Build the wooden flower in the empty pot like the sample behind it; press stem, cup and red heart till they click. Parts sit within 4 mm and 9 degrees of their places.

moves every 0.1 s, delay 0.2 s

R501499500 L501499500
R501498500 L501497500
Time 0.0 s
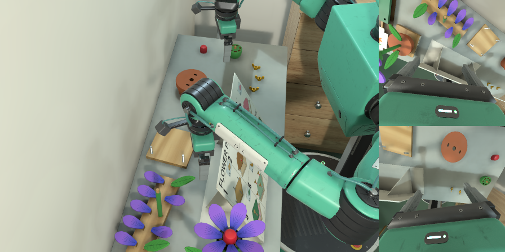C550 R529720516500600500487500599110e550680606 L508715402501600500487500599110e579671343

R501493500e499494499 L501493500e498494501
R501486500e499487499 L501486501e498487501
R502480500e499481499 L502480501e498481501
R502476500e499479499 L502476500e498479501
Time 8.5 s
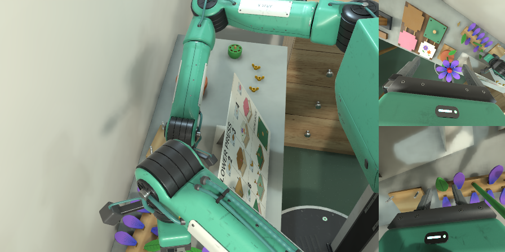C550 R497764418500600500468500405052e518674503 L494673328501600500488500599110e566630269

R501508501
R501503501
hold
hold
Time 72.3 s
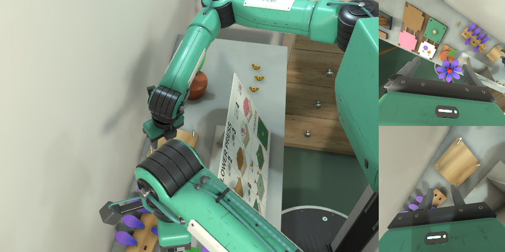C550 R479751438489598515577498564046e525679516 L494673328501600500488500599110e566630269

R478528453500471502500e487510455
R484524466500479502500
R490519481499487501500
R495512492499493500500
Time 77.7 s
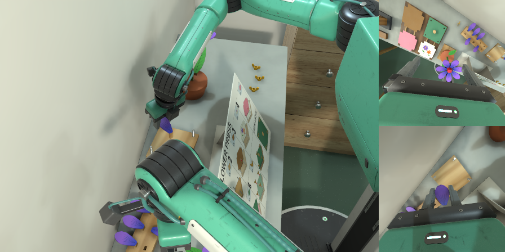C550 R481741458486598517578501563035e534673530 L495673328501600500488500599110e566630269

R523469562501524499500
R523470562501524500500
R523470562501524500500
R522470563501524499500
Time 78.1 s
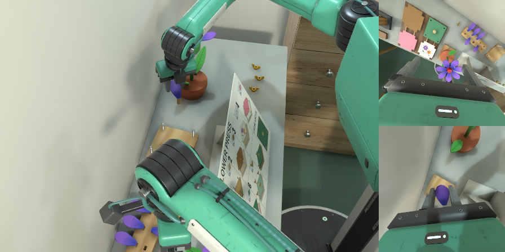C550 R490728484493598521594500533035e550667547 L495673329501600500488500599110e566630269

R522472563501524499500
R521474563501524500500
R521475563501523500500
R521478563501523499500
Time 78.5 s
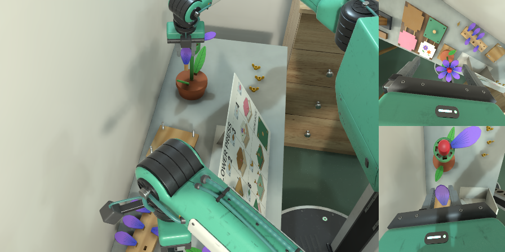C550 R499716510501597523600499499035e570662559 L495673329501600500488500599110e566630269

R520483559502522499500
R516492548502517499500
R511500534501512499500
R506506517501507500500
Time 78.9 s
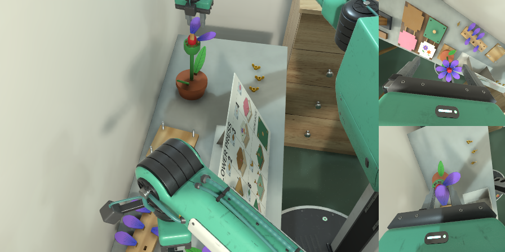C550 R507707536509597522594499466035e587660564 L495673329501600500488500599110e566630269

R503507505
R501504499
hold
hold
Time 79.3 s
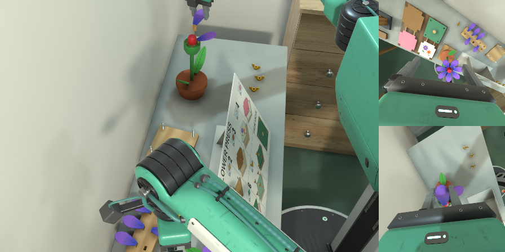C550 R510709546512597522589499455035e592660565 L494673329501600500488500599110e565630269

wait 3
R501499498
hold
hold
R502498499
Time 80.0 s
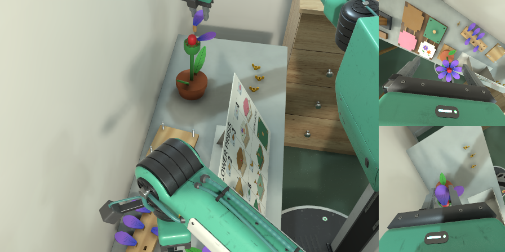C550 R510710546512597522589499455035e592660565 L494673329501600500488500599110e565630269

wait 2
R502502500
R503506502
R503515502
R502522500
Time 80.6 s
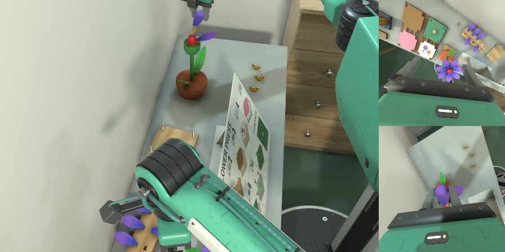C550 R510710546512597522589499455035e592660566 L495673329501600500488500599110e565630269

R501521499
R501515499
R501512499
R502511499
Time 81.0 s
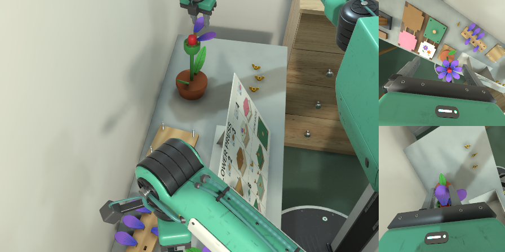C550 R511717546513597522589498455035e592660566 L495673329501600500488500599110e565630269

R501506499
R501501499
hold
hold
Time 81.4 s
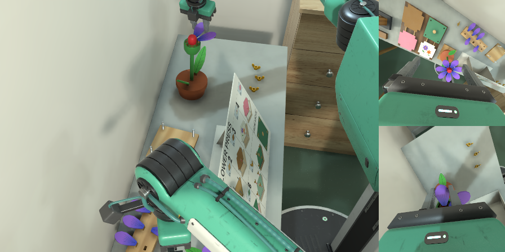C550 R511723546512597522589499455035e592660566 L494673329501600500488500599110e565630269

hold
hold
hold
hold
R501499499
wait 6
R502500499
Re498500500
R501500498e498500500
R501500498500499500500e497500499
Re498501500
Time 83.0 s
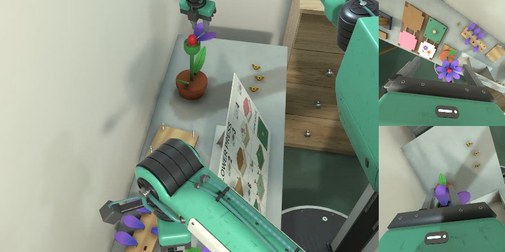C550 R511723546512597522589499455035e592660566 L495673329501600500488500599110e565630269

Re498501500
Re497501500
Re497500499
Re497501500
Re497501500
Re497501500
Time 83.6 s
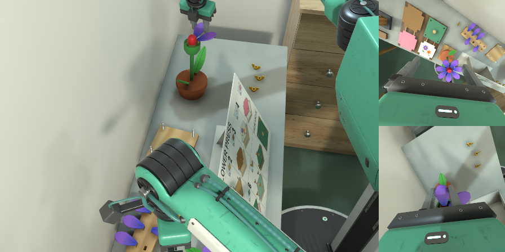C550 R510723546512597522590499456035e592660566 L495673329501600500488500599110e565630269

hold
hold
R501500499500500500510
R501500499500500500508
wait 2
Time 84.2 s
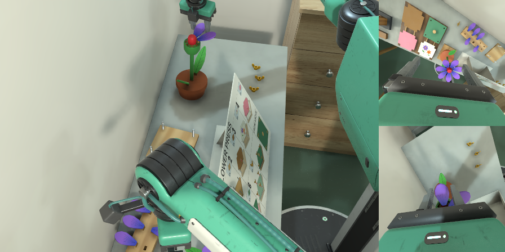C550 R510723546511597522590499456045e592660566 L494673329501600500488500599110e565630269

R502493499
R502483499
R499477491500497500500
R494477479500493500500
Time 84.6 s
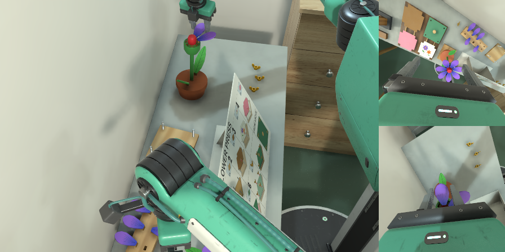C550 R511721546512597522590499456043e592660566 L494673329501600500488500599110e565630269

R488483462500487500500
R482491446501482499500
R478500435501478499500
R477506432501477500500
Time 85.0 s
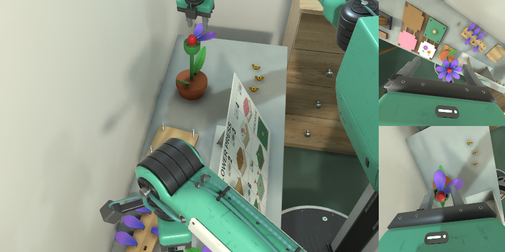C550 R508714538509597523594499465043e588660565 L495673329501600500488500599110e565630269

R478511432501477500500e449508479
R479515433501477500500e448507475
R479518434500477501503e449511470
R479522434500478501500e450514466
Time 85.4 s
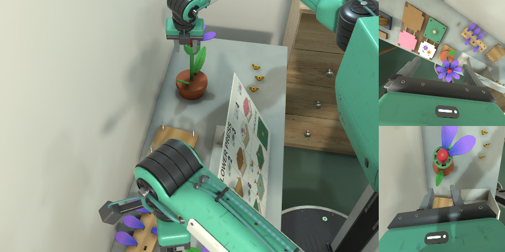C550 R497717507501596527600499500043e568664558 L494673329501600500488500599110e565630269

R479524435500478500500e451514462
R479526436500478500500e454515460
R479526436500478501500
R480527436500478501500
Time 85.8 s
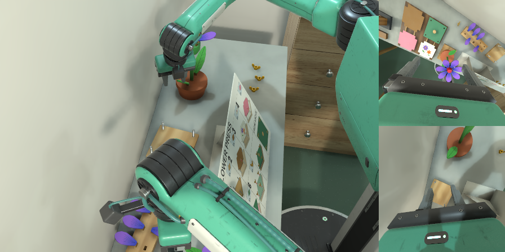C550 R488727480493596526595498532046e547669545 L495673329501600500488500599110e565630269

R480527436500478501500
R479528436500479501500
R479528436500479501500
R480528436500479501500
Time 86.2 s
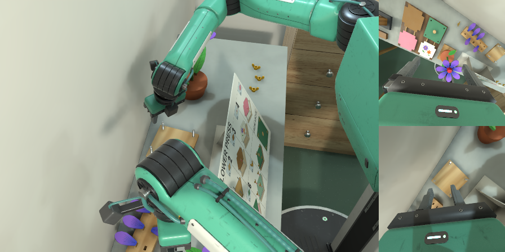C550 R479738453484596523580499560046e531675526 L495673329501600500488500599110e566630269

R480528437500479501500
R480529437500479501500
R481530439499479501500
R482531442499480501500
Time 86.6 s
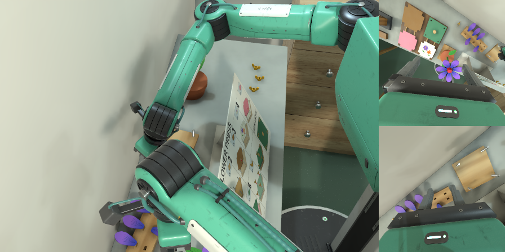C550 R470751426478596518558498581046e520682504 L494673328501600500488500599110e566630269

R485529452499484501500
R489524466500488501500
R493517482500493501500
R497512493499497501500
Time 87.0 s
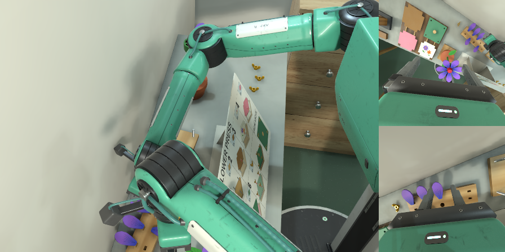C550 R464764403474596511536499593046e515688482 L494673328501600500488500599110e566630269

R500507499
hold
hold
R500499501
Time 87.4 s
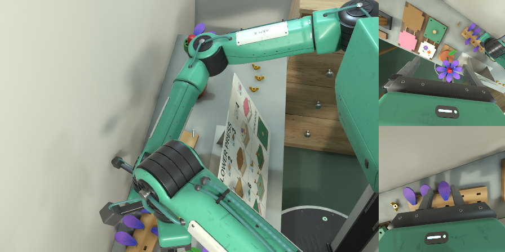C550 R462768399473596510531499595046e516691476 L495673328501600500488500599110e566630269

hold
R500503502
R500509505
R500513506
R501514505
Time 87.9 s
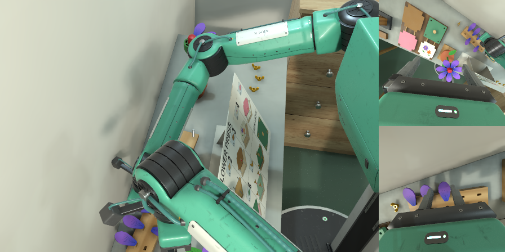C550 R462769400472596509531500595046e516691476 L495673328501600500488500599110e566630269

R501512503
R501509502
R501505501
hold
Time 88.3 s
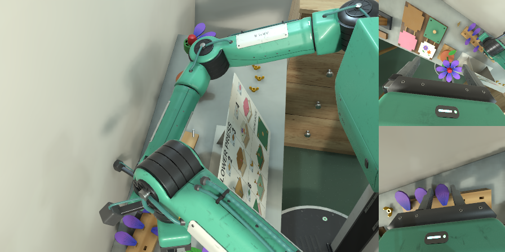C550 R462775401473596510531500595046e517694476 L495673328501600500488500599110e566630269

hold
R500498501499500501460
R500498501499500501460
R501499501500500500461
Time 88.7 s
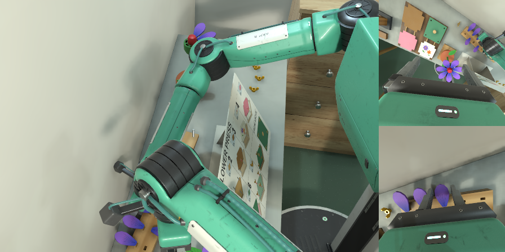C550 R462776401472596510531500595046e517695476 L495673328501600500488500599110e566630269

hold
hold
hold
hold
hold
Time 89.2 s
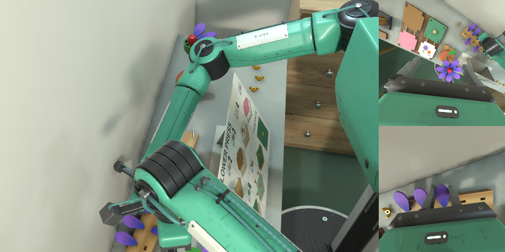C550 R462776401472596509531500595035e517695476 L495673328501600500488500599110e566630269

hold
hold
R501500502
R501500503
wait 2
R501493503
R501485503
R500477502
R501473505
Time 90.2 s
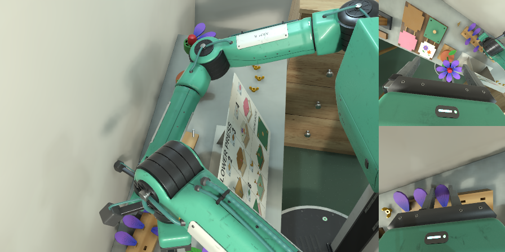C550 R462776401472596509531500595035e517694477 L495673328501600500488500599110e566630269

R505471517500503500500
R509470532500505500500
R512470547500508500500
R514469557500510501500
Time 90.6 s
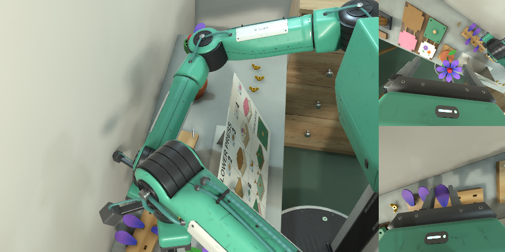C550 R462767403472596509532500595035e516689482 L495673328501600500488500599110e566630269

R515470563501511500500
R516471564501511500500
R516472564501511500500
R516473564500511500500
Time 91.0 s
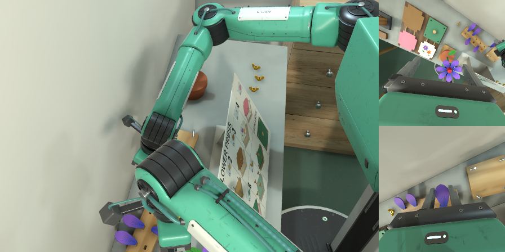C550 R467753426472595513544500590035e519682503 L495673328501600500488500599110e566630269

R516472564500511500500
R516473563501511500500
R516473563501511500500
R516472563501511500500
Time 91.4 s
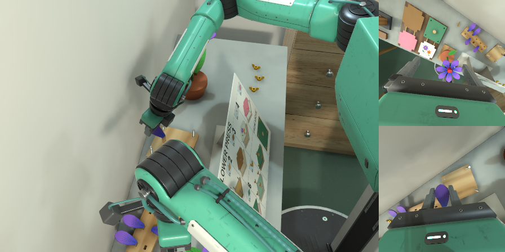C550 R473742452474595517558500582035e530675525 L495673328501600500488500599110e566630269

R516472563501511500500
R516472562501511500500
R516473562501511500500
R516473562501510500500
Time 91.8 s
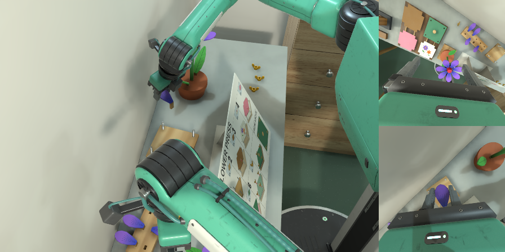C550 R480730479477595522570500572035e546669543 L495673329501600500488500599110e566630269

R517473562501510500500
R517473562501511500500
R517475562501511500500
R516476562501510500500
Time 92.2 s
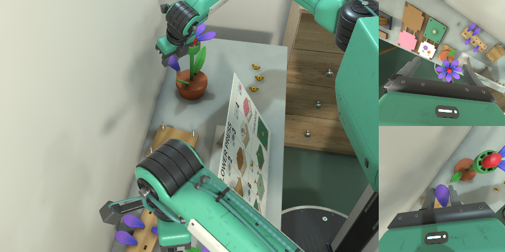C550 R486719505481595526580500561035e564664556 L495673329501600500488500599110e566630269

R517478562501509500500
R516481558501509501500
R514490546501508501500
R510499532501505500500
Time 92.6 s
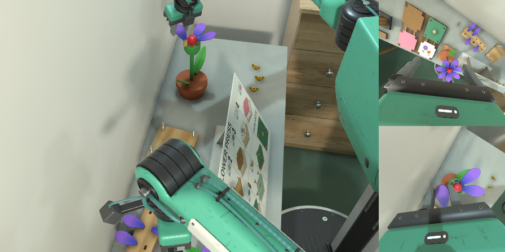C550 R493710531485594530587499548035e582661563 L495673329501600500488500599110e566630269

R505505516501502500500
R502507505501501500500
R501505499
hold
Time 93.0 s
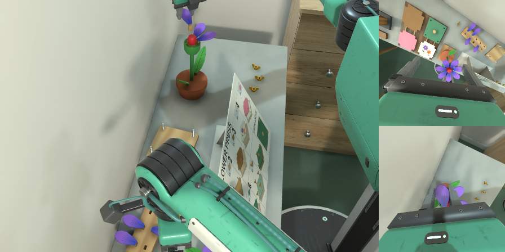C550 R497708546487594531591499541035e590660565 L495673329501600500488500599110e565630269

hold
hold
hold
hold
R501498498
